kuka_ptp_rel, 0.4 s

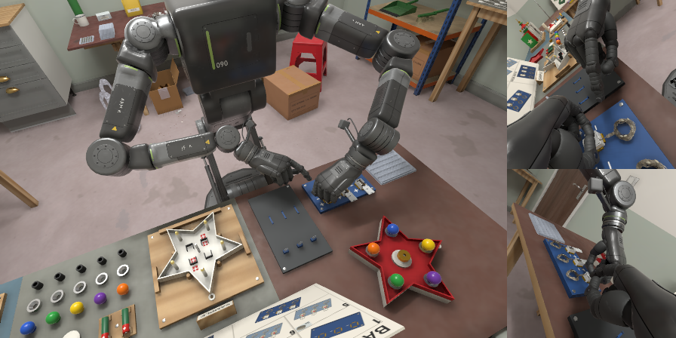R joints 51 37 -87 122 -1 -46 61, 383 30 818, 28 29 -91, 64 65 41, 0, tips 33 78 94, 29 109 122, 5 40 64, -10 38 59, -22 37 54. L joints 73 41 -89 88 105 -52 -54, 465 111 803, 0 0 -100, -1 100 0, 0, tips 17 -41 103, 20 -51 106, 7 -44 66, -10 -42 59, -21 -41 54. Torso joints 280. Base. Camera 817 -205 1420, -65 20 -74, 37 93 -8

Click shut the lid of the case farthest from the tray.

R: PTP_REL {A1 0.03, A2 -0.01, A3 0.00, A4 -0.02, A5 0.05, A6 0.00, A7 -0.01}
L: PTP_REL {A1 -0.85, A2 -0.36, A3 0.03, A4 -0.82, A5 -0.15, A6 0.42, A7 -0.76}
L: SET_thumb({thumb_x -3.6, thumb_y 16.5, thumb_z 12.7})
L: SET_index({index_x -4.0, index_y -14.9, index_z 12.7})
L: SET_middle({middle_x 0.1, middle_y -0.9, middle_z -5.0})
L: SET_ring({ring_x -0.9, ring_y -1.9, ring_z -4.3})
L: SET_little({little_x -1.0, little_y -2.3, little_z -3.6})
